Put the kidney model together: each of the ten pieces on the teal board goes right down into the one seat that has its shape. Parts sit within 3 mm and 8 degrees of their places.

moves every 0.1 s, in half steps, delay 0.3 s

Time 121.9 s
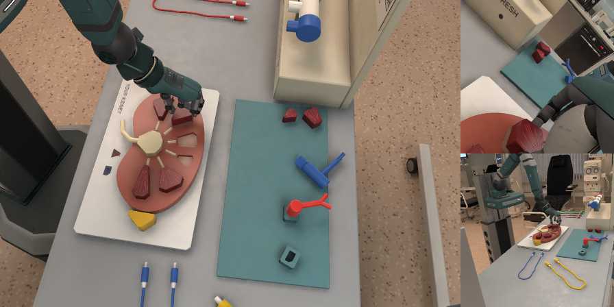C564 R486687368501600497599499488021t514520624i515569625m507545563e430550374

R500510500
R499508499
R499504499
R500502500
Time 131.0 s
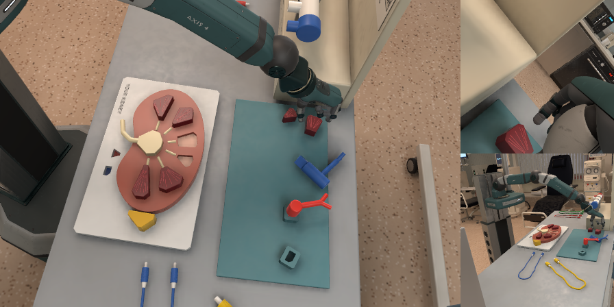C564 R561688369504599488600496507030t515515624i515578625m506543574e452597377

R500500500
hold
R500504500
R500518500
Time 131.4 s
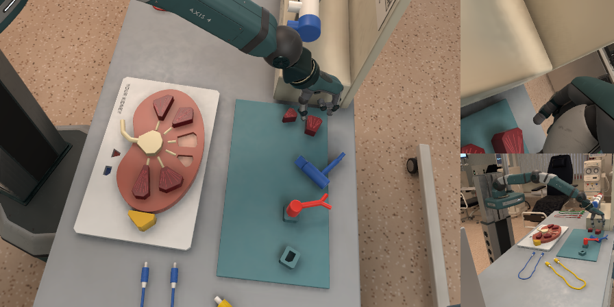C564 R562687371506597475597500525030t515515624i515578625m506543574e452597378

R500534500503502500500
R500540500
R500534500
R500518500
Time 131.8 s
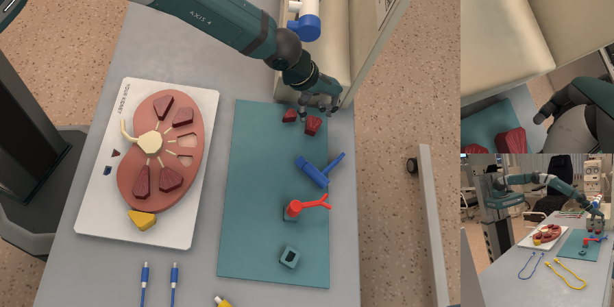C564 R562689371506597476597500525030t515515624i515578625m506543574e452599378

hold
hold
R499500499500500500500t500506500i500496500
hold
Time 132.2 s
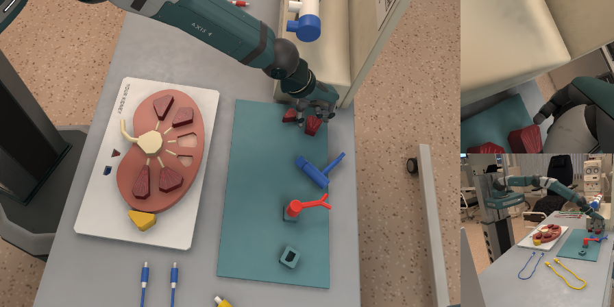C564 R562695371506597476597500524030t515515624i515578625m506543574e452604378

Ri500496500
Rt500504500i500496500
Rt500504500i500496500
Rt500504500i500496500
Rt500503499i500497499
Rt500503499m501500498
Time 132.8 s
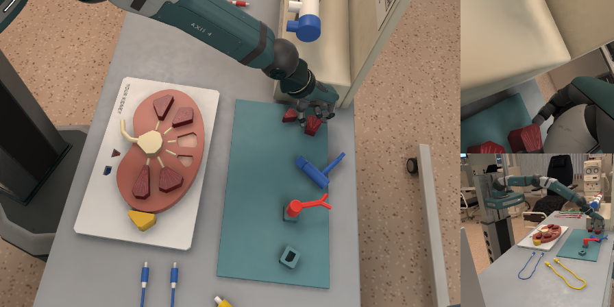C564 R562695371506597476597500524022t516521625i515573625m506543574e452604378

R500500500500502500500t500505499i500495499m501500497
R501500499507510501500m500500497
R501500499516520501500m500500497
R501500496523530503500t500505499i501495500m500500497
R500500494525534503500
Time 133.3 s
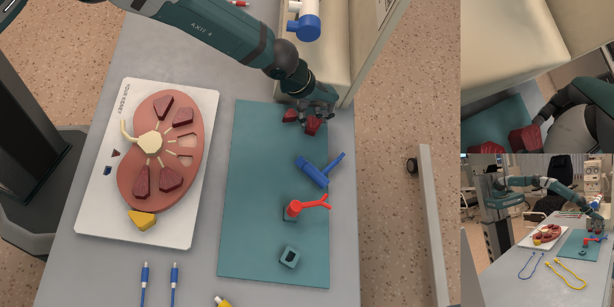C564 R562695371506597476597500524020t515522624i515573625m507543572e452604378

R500500494527536501500i501494499m500501498
R500500494527536499500t500505499m500501498
R500502494525538497500
R499502493527536496500t501506499
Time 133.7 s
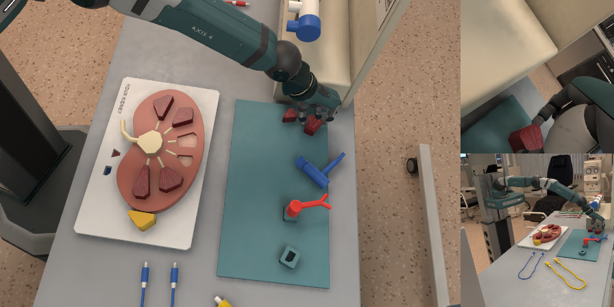C564 R562695371501599490600500505020t515523624i515572625m506543568e452606377

R497502494525536494500t501507499m500500499
R497502494525536491500
R496502496527536490500i500494499m500500499
R496502496525534489500t501507499m500500499
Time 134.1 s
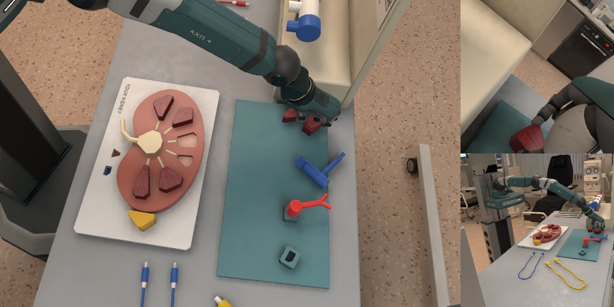C564 R562695370503599511597500476020t515522624i516571625m506544566e452604376

R496502496525534486500i500493499m500501498
R496504496525532483500
R494504497527530482500t501508499
R494504497525528480500i501493499m500500499
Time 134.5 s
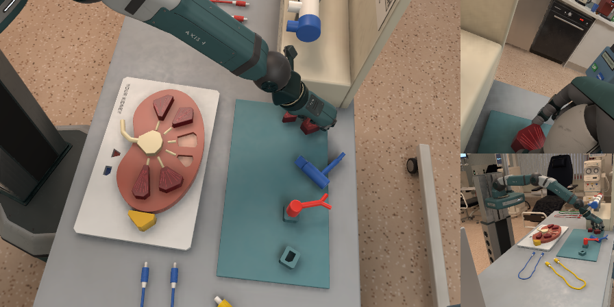C564 R562695370513596525589500455019t515523624i515571625m507544565e452601375

R494504497523524483500
R496504496517518486500
R497502497510510490500
R497498500
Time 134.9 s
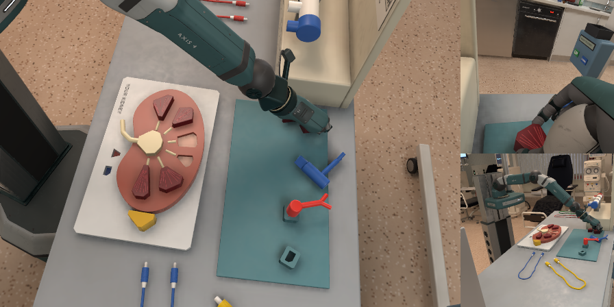C564 R561695370532587538577499436019t515524624i515571625m507545564e452597374

R493472499
R483444497499500501500
R453436490497500503500
R422454485
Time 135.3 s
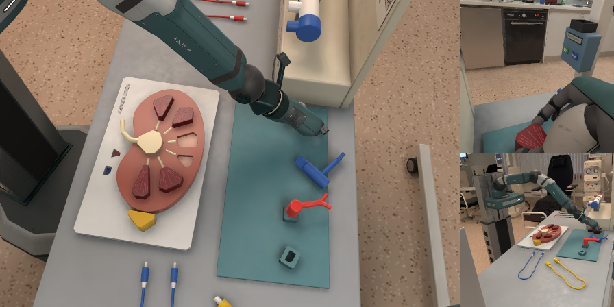C564 R561695370542581541571499430019t515524624i515572625m507545563e451596374

R402476482496502504500
R395490480496502507500
R392498478496502507500
R392500478494502506500
